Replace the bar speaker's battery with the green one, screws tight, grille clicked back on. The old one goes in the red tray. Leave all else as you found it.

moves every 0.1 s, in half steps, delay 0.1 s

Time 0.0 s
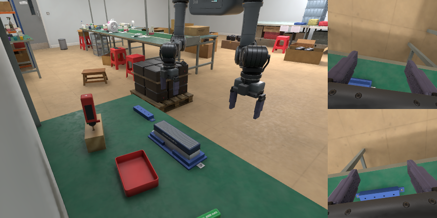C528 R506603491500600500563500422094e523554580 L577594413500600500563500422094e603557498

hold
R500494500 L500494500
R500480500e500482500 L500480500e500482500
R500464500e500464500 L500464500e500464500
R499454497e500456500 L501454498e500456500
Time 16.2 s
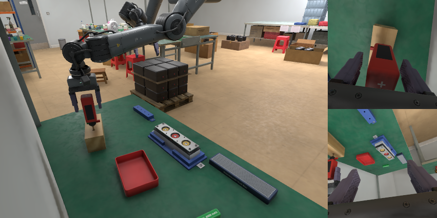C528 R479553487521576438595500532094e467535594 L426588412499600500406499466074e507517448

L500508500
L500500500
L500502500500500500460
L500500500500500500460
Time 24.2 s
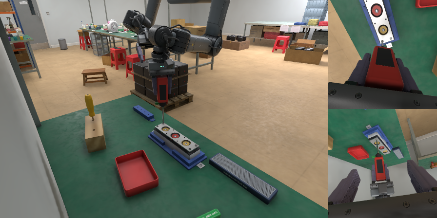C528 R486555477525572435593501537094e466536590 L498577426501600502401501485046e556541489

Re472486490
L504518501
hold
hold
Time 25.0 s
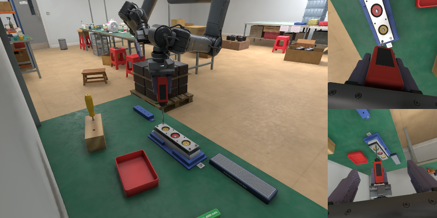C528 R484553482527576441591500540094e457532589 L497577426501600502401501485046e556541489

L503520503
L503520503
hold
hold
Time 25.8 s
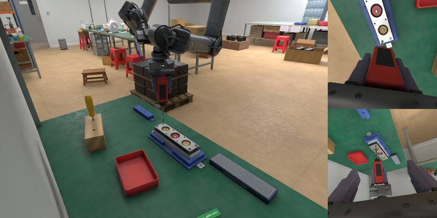C528 R484553482527576441591500540094e457532588 L497577426500600501401501485046e556541489

hold
hold
hold
hold
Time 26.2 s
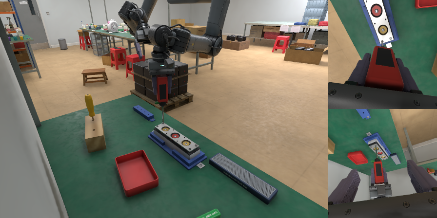C528 R484553482527576441591500540094e457532588 L497577426500600501401501485046e556541489

hold
hold
R501500504
hold
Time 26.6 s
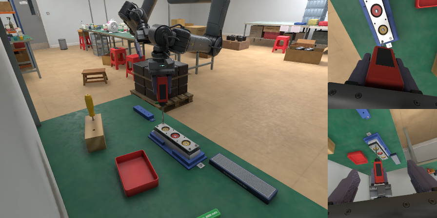C528 R484553482527576441591500540094e457532588 L497577426500600501401501485046e556541489

hold
hold
hold
hold
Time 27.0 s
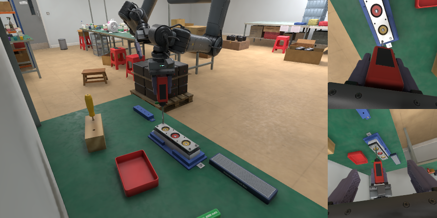C528 R484553482527576441591500540094e457532589 L497577426500600501401501485046e556541489

hold
L504508501
L504500501
L501498503
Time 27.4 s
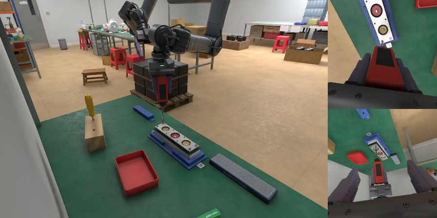C528 R484553482527576441591500540094e457532589 L498577426500600501401500485046e556542490

L500496500
L500490500
L499482497
L489480490
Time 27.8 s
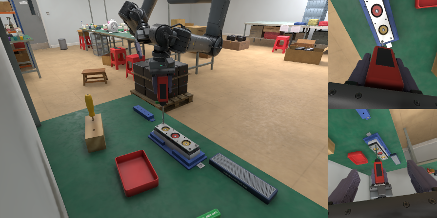C528 R484553482527576441591500540094e456532589 L498576426500600500401500485046e556542490

L479484482
L472494477
L472504477
L482516485
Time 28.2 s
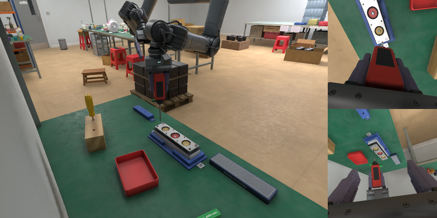C528 R484553482527576441591500540094e457532589 L495573423500600501401500485046e552541486

L493524495
L500526500
L502522501
L502516501
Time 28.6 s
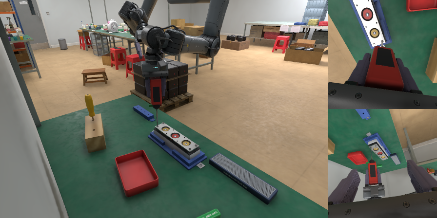C528 R485553482527576441591500540094e457532589 L491577421500600501401500485046e552541483

hold
hold
hold
hold
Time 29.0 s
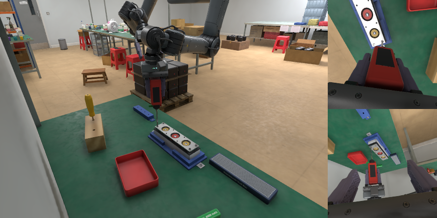C528 R484553482527576441591500540094e457532589 L491577421500600501401501485046e552541483

hold
hold
hold
hold
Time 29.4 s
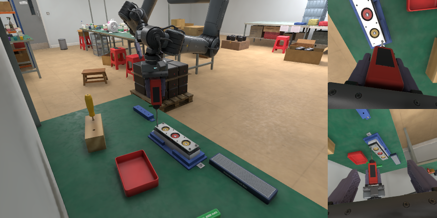C528 R484553482527576441591500540094e457532589 L491577421500600501401501485046e551541483

hold
hold
hold
L503518503
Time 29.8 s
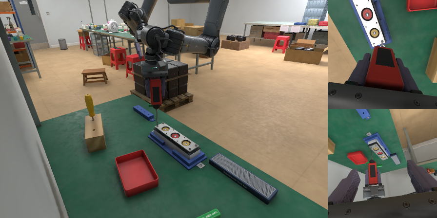C528 R484553482527576441591500540094e457532589 L491577421501600501401501485046e551541483

hold
hold
hold
L503518503
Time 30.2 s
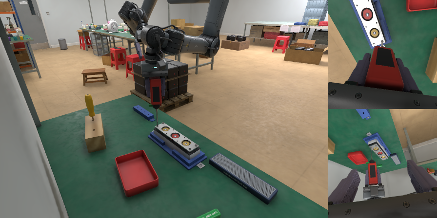C528 R484553482527576441591500540094e457532589 L491577421501600501401501485046e551541483

hold
hold
hold
hold
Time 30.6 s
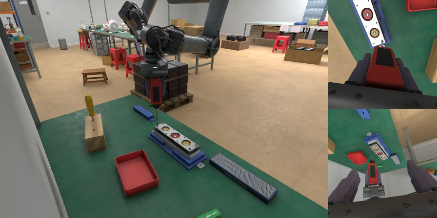C528 R484553482527576441591500540094e457532589 L491577421501600501401501485046e551541483

L503518503
hold
hold
hold
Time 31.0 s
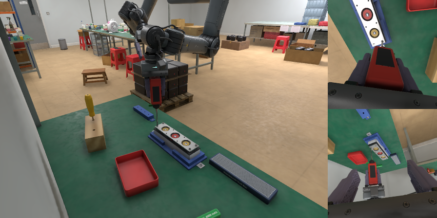C528 R484553482527576441591500540094e457532589 L491577421500600501401501485046e551541483

hold
hold
hold
hold
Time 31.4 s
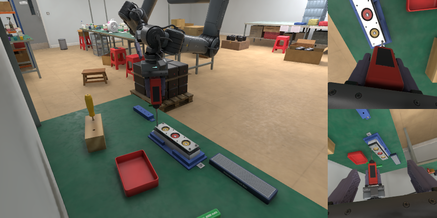C528 R484553482527576441591500540094e457532589 L491577421500600501401501485046e551541483

hold
L503508503
L504500501
L502498501
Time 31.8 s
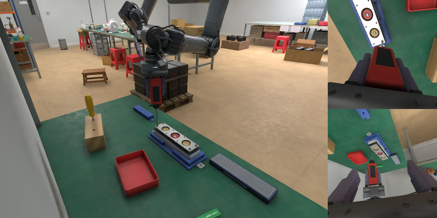C528 R484553482527576441591500540094e457532589 L491577421500600501401501485046e551541483

L500496500
L500490500
L503482497
L516480480
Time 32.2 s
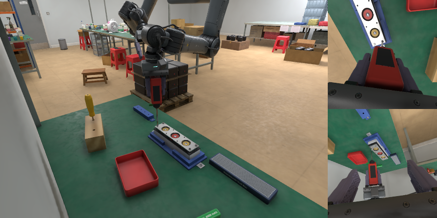C528 R484553482527576441591500540094e456532589 L492576421500600500401500485046e551541483

L531482460
L549490439
L560498426
L565500419
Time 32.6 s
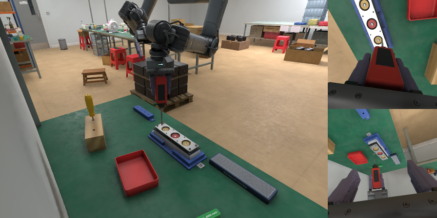C528 R484553482527576441591500540094e457532589 L498573413500600501401500485046e549541481

L567500420
L567500420
L564502421
L557502429
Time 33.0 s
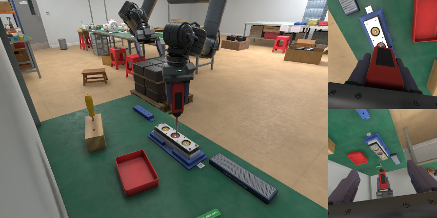C528 R484553482527576441591500540094e457532589 L511573397500600501401500485046e548540473

L546500444
L524498468
hold
hold
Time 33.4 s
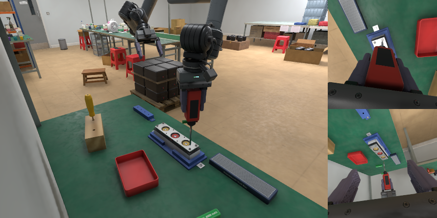C528 R485553482527576441591500540094e457532589 L522574383500600501401500485046e548539465

hold
L500512500
L500526500
L500528500
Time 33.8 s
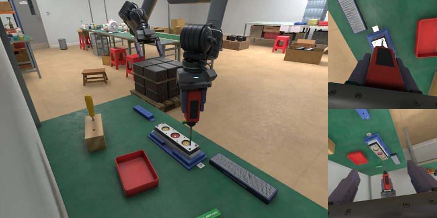C528 R484553482527576441591500540094e457532589 L522575383500600500401500485046e549539465

L501522498
L502518501
hold
hold
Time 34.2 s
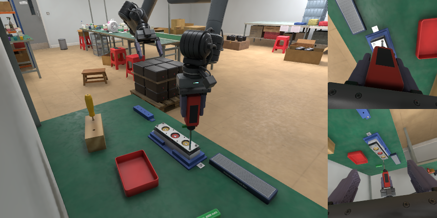C528 R484553482527576440591500540094e457532589 L522578382500600502401500485046e549539465

hold
L501518504
hold
hold
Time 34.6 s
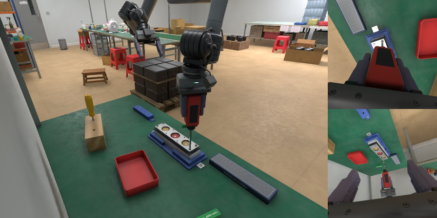C528 R484553482527576441591500540094e457532589 L522577382500600501401500485046e549539465

L503518503
hold
hold
L501518504
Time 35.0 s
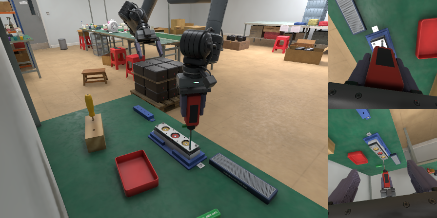C528 R484553482527576441591500540094e457532589 L522577382500600502401500485046e549539465

hold
hold
hold
L502518505
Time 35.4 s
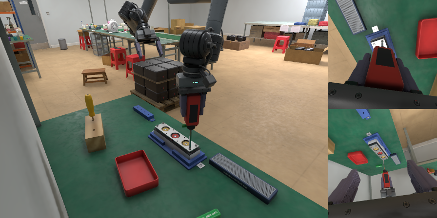C528 R484553482527576441591500540094e457532589 L522577382500600502401500485046e549539465

hold
hold
hold
hold
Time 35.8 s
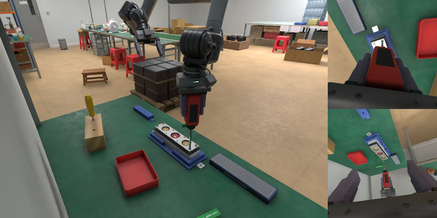C528 R484553482527576441591500540094e457532589 L522577382500600501401500485046e549539465

hold
hold
hold
L502518505
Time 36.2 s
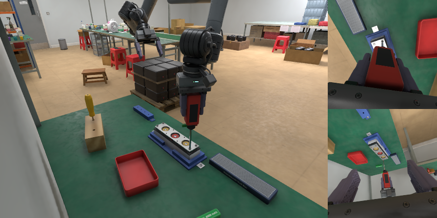C528 R484553482527576441591500540094e457532589 L522577382500600501401500485046e549539465

hold
hold
hold
hold
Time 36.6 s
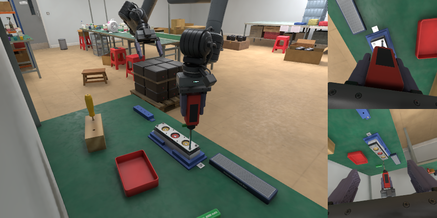C528 R484553482527576441591500540094e457532589 L522577382500600501401500485046e549539465

hold
hold
hold
L501508504
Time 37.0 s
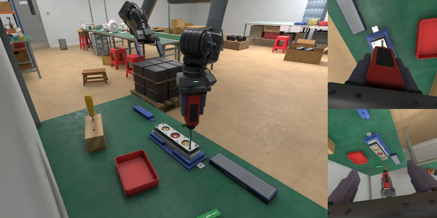C528 R484553482527576441591500540094e457532589 L522577382500600501401500485046e549539465

L502500505
L501498503
hold
L500490500
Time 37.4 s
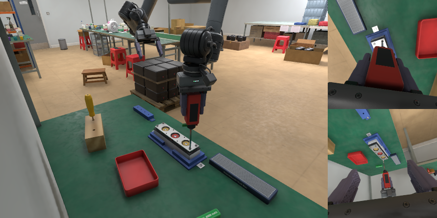C528 R484553482527576441591500540094e456532589 L522577383500600500401500485046e549540466

L502482501
L512480508
L522484516
L528496523
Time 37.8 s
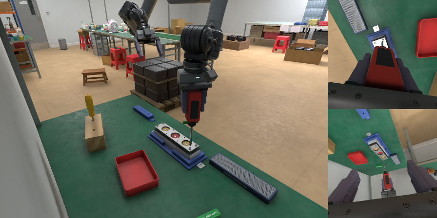C528 R484553482527576441591500540094e456532589 L523574384500600500401500485046e549540466

L526504522
L516516514
L505524504
L501526498
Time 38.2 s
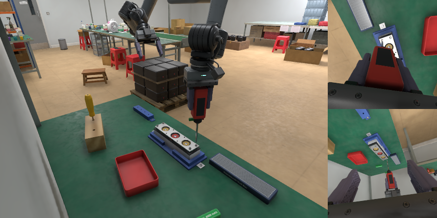C528 R484553482527576441591500540094e457532589 L528575388500600500401500485046e550541471

L501522498
L501518503
hold
L501518504
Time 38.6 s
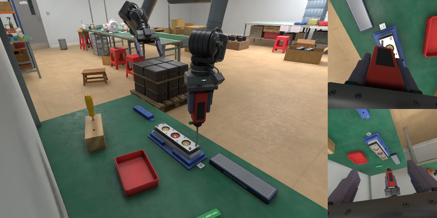C528 R484553482527576441591500540094e457532589 L528578387500600501401500485046e551541471

hold
hold
hold
L501518504
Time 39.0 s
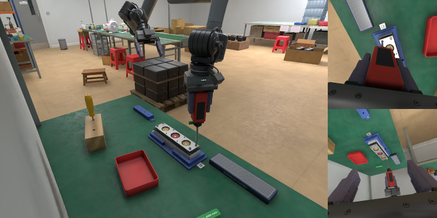C528 R484553482527576441591500540094e457532589 L528577387500600501401500485046e550541471

hold
hold
L501518504
hold
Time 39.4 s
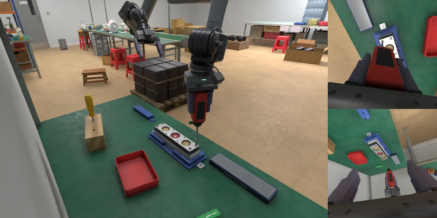C528 R484553482527576441591500540094e457532589 L528577387500600501401501485046e550541471

hold
hold
L501518504
hold
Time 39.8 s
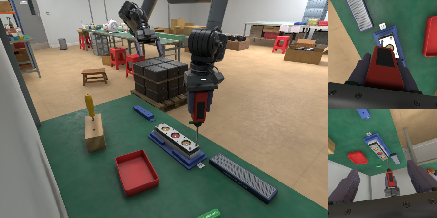C528 R484553482527576441591500540094e457532589 L528577387500600501401501485046e550541471

hold
hold
hold
hold
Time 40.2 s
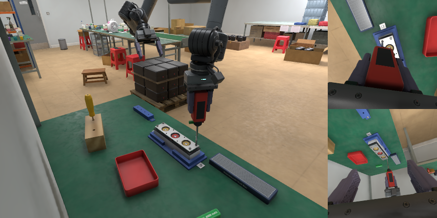C528 R484553482527576441591500540094e457532589 L528577387500600501401501485046e550541471

hold
hold
L502520505
hold
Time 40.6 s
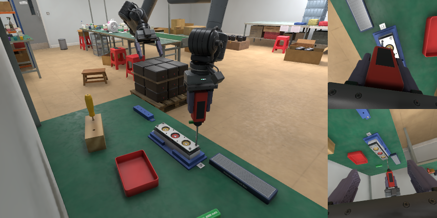C528 R484553482527576441591500540094e457532589 L528577387500600501401501485046e550541471

L501518504
hold
hold
hold
